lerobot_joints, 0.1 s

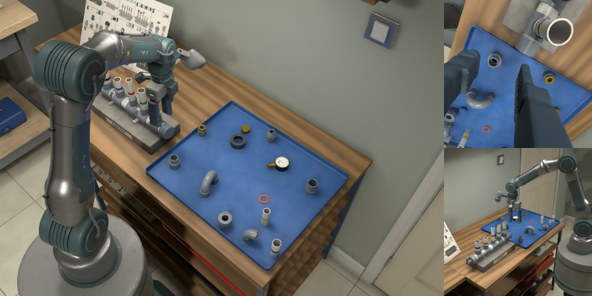R joints -18 16 109 0 55 96, 489 148 198, 0 0 -100, 98 21 0, 49. Torso joints 96. Base. Camera -138 -607 1209, 48 40 -78, 65 -76 1
{"j1.pos": -17.8, "j2.pos": 16.2, "j3.pos": 108.9, "j4.pos": 0.2, "j5.pos": 54.9, "j6.pos": 95.7, "grip.pos": 55, "t1.pos": 95.9, "forward.pos": 0.0, "left.pos": 0.0, "turn_left.pos": 0.0}

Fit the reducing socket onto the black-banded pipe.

{"j1.pos": -14.1, "j2.pos": 16.9, "j3.pos": 115.7, "j4.pos": 0.2, "j5.pos": 47.5, "j6.pos": 91.0, "grip.pos": 58, "t1.pos": 95.9, "forward.pos": 0.0, "left.pos": 0.0, "turn_left.pos": 0.0}
